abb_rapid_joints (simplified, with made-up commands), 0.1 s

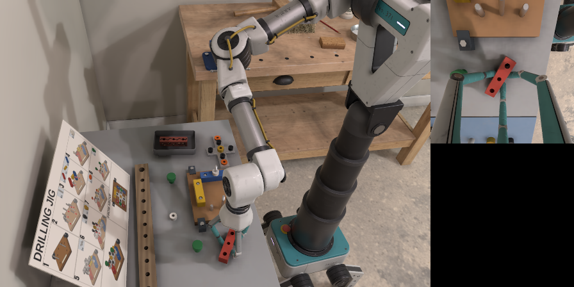R joints 68 -1 -109 86 68 -71 -51, 442 177 15, 0 0 -100, -83 56 0, 25, tips 0 -24 199, 14 10 198, -13 10 199. Torso joints 495. Camera 660 639 944, -21 -67 -72, -97 25 5
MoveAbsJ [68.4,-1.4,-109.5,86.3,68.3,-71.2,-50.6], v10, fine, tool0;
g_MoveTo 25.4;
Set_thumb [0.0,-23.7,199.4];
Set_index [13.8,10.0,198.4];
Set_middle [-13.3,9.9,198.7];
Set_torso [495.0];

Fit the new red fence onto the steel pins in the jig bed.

MoveAbsJ [68.5,-1.4,-109.4,86.3,68.4,-71.2,-50.6], v10, fine, tool0;
g_MoveTo 8.2;
Set_thumb [0.0,-11.9,196.5];
Set_index [8.0,3.1,196.5];
Set_middle [-6.9,3.0,196.3];
